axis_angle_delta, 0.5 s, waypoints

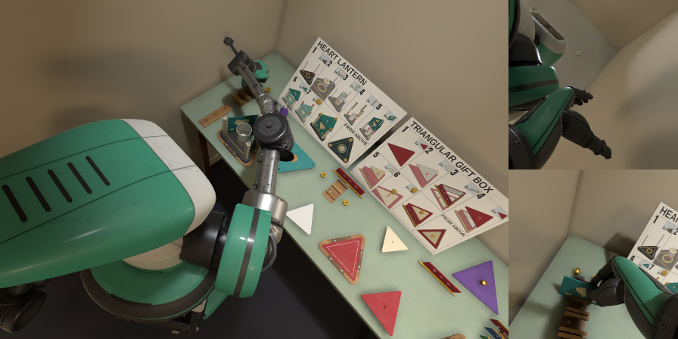R 738 -85 99, 17 14 -98, 72 -70 3, 0, tips 15 39 125, 17 54 126, 6 43 74, -10 40 66, -21 39 59. L 222 305 240, 53 65 54, 3 62 -78, 96, tips 15 12 123, 21 -106 124, 4 -106 125, -13 -107 122, -28 -104 102. Base. Camera -22 -181 945, 40 0 -92, 23 -97 10

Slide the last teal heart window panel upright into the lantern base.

right position: 0.1 0.0 2.8; thumb: 0.2 1.5 -0.5; index: 0.2 -1.1 -0.5; middle: 0.0 0.0 -0.5; ring: 0.0 0.0 -0.5; little: 0.1 0.1 -0.3
left position: 0.0 0.0 0.0; thumb: 0.0 0.0 0.0; middle: 0.0 0.0 0.0
base: 0.0 0.0 0.0
